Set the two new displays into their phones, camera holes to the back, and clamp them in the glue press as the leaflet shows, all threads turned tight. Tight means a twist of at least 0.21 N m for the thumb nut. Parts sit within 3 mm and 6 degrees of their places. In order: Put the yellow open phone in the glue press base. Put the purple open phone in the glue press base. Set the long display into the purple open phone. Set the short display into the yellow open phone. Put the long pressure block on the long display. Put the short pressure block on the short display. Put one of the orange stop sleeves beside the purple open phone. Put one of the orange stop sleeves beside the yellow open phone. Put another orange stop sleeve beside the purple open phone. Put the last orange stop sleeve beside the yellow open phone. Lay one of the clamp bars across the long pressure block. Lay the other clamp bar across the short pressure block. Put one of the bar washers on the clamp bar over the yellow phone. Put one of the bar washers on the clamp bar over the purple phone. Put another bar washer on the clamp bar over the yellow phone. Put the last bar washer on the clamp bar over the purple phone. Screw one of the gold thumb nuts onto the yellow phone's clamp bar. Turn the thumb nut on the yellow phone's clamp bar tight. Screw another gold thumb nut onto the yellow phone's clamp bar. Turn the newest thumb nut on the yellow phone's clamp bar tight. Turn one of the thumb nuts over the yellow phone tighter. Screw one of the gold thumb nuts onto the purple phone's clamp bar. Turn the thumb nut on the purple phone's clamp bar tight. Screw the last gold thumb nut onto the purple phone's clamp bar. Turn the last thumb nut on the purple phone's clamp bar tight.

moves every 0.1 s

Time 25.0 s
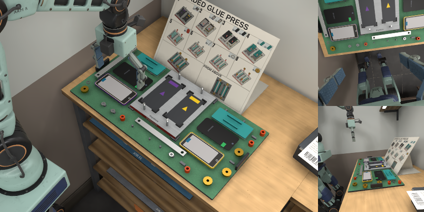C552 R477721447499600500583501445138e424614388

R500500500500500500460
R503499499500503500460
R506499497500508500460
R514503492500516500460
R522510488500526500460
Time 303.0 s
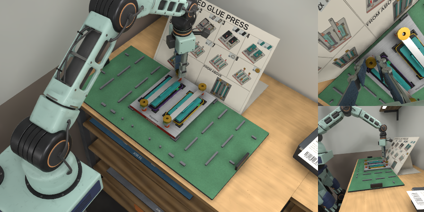C552 R526767499501600499525499403027e479654440

R496502499500559500500
R496502499499559501500
R496502499499559501500
R496502499499559500500
R496503499499558500500
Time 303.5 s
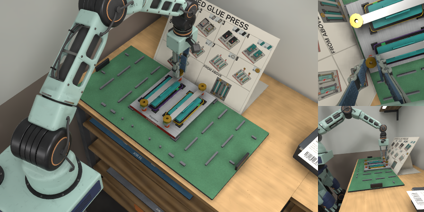C552 R526767499500600499431500428027e472656445

R496503499499559500500
R496503499499559500500
R496503499499559500500
R496503499499558500500
R496503499499555500500
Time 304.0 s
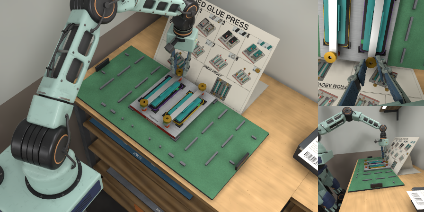C552 R526767499499600500409500541027e465659450

R496503499499534500500
R496503499499512500500
hold
hold
R500500500500500500500
hold
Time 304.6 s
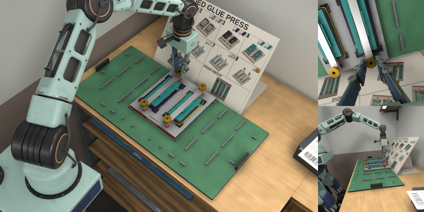C552 R526767499500600500426500567027e463660451

hold
hold
R498501500499474501510
R497502499499449501500
R496503499500441501500
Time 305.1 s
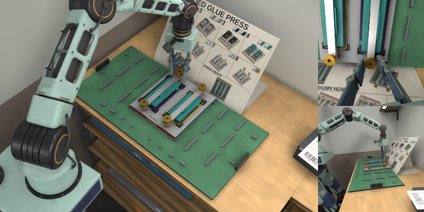C552 R525767499500600499403500525037e465659450

R499501500500440501500
R500500500500441501500
R500500501500441501500
R500499500500441501500
R500499501501440501500
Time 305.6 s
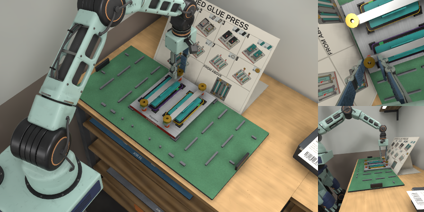C552 R525768499500600498436499423037e472656445

R501499500501441501500
R501500500500441501500
R500500500500442501500
R500500500500442500500
R501500500500441500500
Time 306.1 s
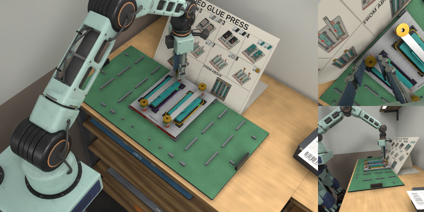C552 R525768499500600499541499409037e479654440

R501500500500441501500
R501500500500441501500
R500499500500441500500
R500499500500441500500
R500500500500441501500
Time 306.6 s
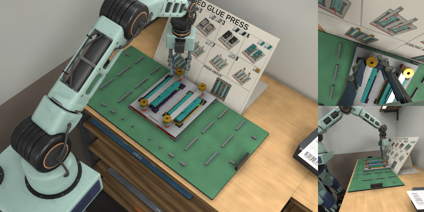C552 R525767499500600499600500498037e486654434

R500501500500442501500
R500500500500441500500
R500500500500441500500
R500500500500441501500
R501500500500441501500
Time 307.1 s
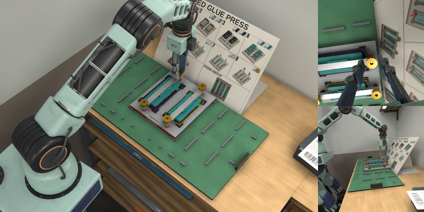C552 R525768499499600499545501589037e494656429

R501500500500441500500
R500500500500441500500
R500500500500441500500
R501500500500441500500
R500500499500445501500
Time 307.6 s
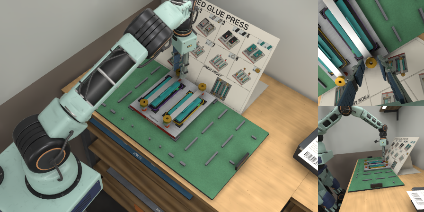C552 R525768499500600499440501580037e500660425

R500500500500466501500
R500500500500488500500
hold
hold
R500500500501501500463
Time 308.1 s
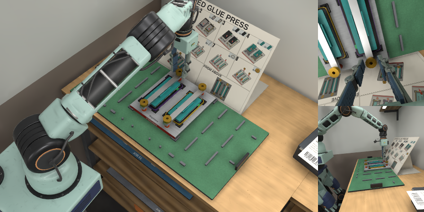C552 R525768499500600499425501566037e502661423

R500500500500505500500
R500500500500525500500
R500500500500546500500
R500500500500555500500
R500500500500557500500
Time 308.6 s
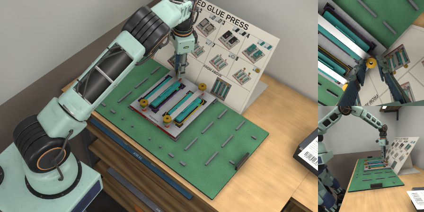C552 R525768499499600499484500599029e499659426

R499501500500558500500
R499501500500558500500e490495507
R499501500499557500500
R499501499499557500500
R499501499499558500500
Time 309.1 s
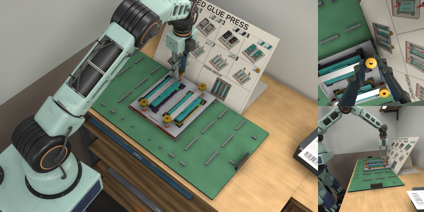C552 R525768499500600500580500559029e493656430

R499501499499558500500
R498501499499558500500
R498501499499558500500
R498501499499558500500
R497502499499557500500
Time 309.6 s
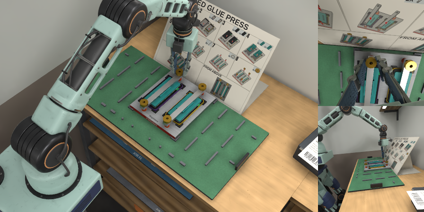C552 R526767499500600500594500465029e485654435

R497502498499557500500
R497502499499557500500
R497502499499557500500
R498502500500557500500
R499502500500557500500
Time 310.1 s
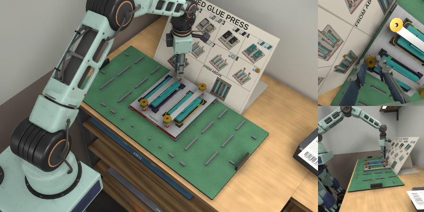C552 R525767499500600499512499401027e478654441

R498502499500558500500
R498502499499558500500
R498502498499557500500
R498502498499557500500
R498502498499555500500
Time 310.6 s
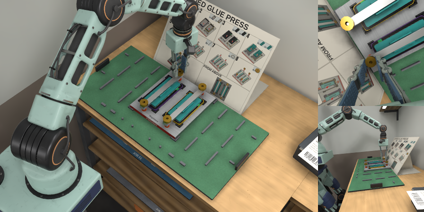C552 R526767500500600500412500453027e471656446

R497502497499542500500
R497502497499526500500
R497502497499519500500
R496502497499517500500
R496502497498517500500
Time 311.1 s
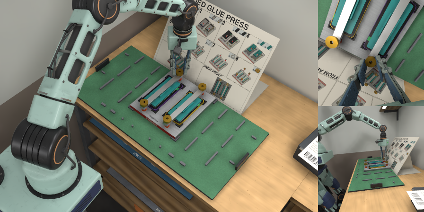C552 R526767500500600500400500498027e468658448

R496502497498518501500
R496502497499518501500
R496502497499517501500
R496502497499517501500
R495502497499517501500
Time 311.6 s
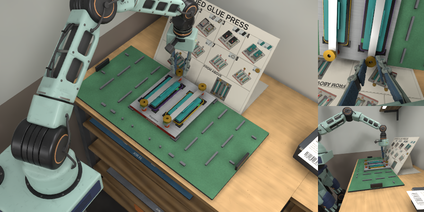C552 R526767500500600500405500532027e466659450

R495502497499518501500
R495502497499518501500
R495503497499517501500
R495503497498517501500
R495503497498517501500
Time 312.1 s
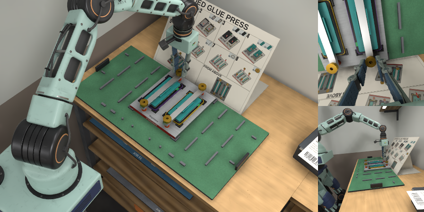C552 R527767500500600500422500562027e464660451

R495503497499518501500
R494503496499518501500
R494503496498516501500e486514512
R494503497498509502500e485516512
hold
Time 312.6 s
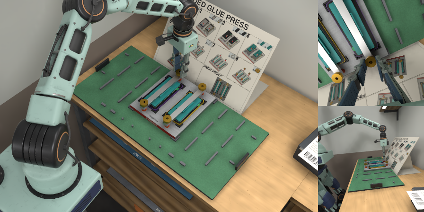C552 R527767500501600501440500580027e459664455

R494503497498500501500
hold
hold
R499500500500500500500
hold
hold
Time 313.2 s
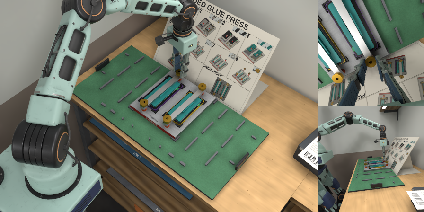C552 R527767500501600501441500581027e458665455

hold
R500500500500500500500
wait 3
R499500500499496501510
R497501499498477502500
R496503497499457502500
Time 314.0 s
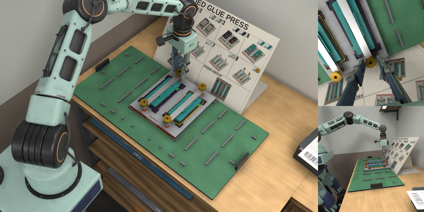C552 R526767500500600499430500571037e460665455

R497502498500449501500
R499500499500448500500
R500499500500448501500
R501500500500449501500
R500500501501448501500
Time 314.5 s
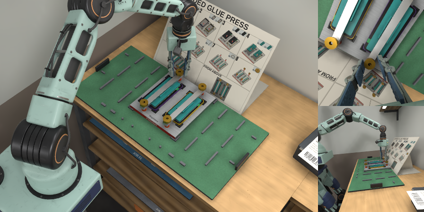C552 R525768499500600498400499492037e465660451

R500499501501451501500
R500499500500470500500
R500500500500490500500
hold
hold
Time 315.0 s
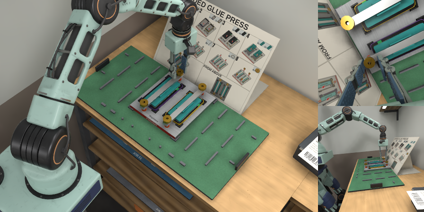C552 R525768499500600499421499439037e467658448

R500500500500501500463
R500500500500502500500
R499500500500509500500
R497500498499516500500
R497500498499519500500
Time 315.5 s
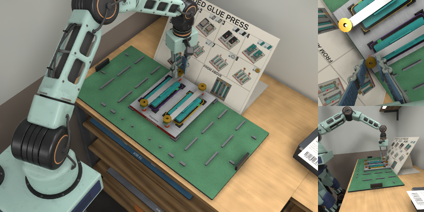C552 R526768500500600499413500450028e467659449

R497500498500519501500
R497500498500519501500
R497500498499519501500
R496500498499519500500
R496500498499520500500
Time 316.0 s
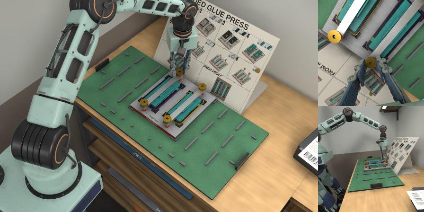C552 R526768500500600500401500483028e465660450

R496500498499520501500
R496500498499519501500e494505505
R496500498499519501500
R496500498499520501500
R496500498499520500500
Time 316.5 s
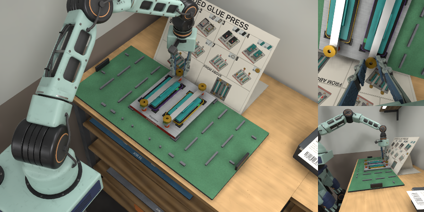C552 R526768499500600499401500515028e463662452

R496500498499519500500
R496500498500519501500
R496500499500519501500
R496500499499515501500
R496500499499510501500
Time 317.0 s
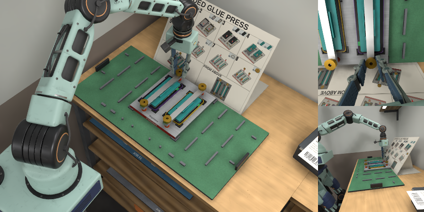C552 R526768499500600500412500547028e461663454

R500500500500498500500
hold
hold
hold
hold
R500500500500501500511
